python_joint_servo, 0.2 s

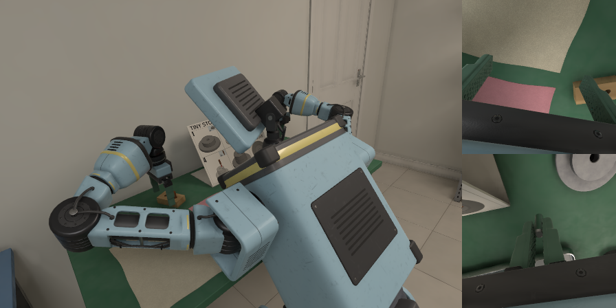R joints 148 66 -96 84 97 -105 18, 531 -480 911, -1 0 -100, 1 -100 0, 11. L joints 149 61 -83 121 115 -106 -26, 412 274 950, 0 0 -100, 100 -3 0, 110. Torso joints 247. Base. Camera -320 546 1395, 72 -57 -40, -65 -76 -9
right.servo_j([2.581, 1.160, -1.671, 1.473, 1.697, -1.832, 0.308])
right.gripper.move(0.011)
left.servo_j([2.605, 1.057, -1.448, 2.119, 1.999, -1.855, -0.459])
left.gripper.move(0.110)
torso.move(0.247)
base.move(0.000, 0.000, 0.000)

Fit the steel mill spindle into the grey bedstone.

right.servo_j([2.547, 1.082, -1.667, 1.228, 1.646, -1.819, 0.133])
right.gripper.move(0.000)
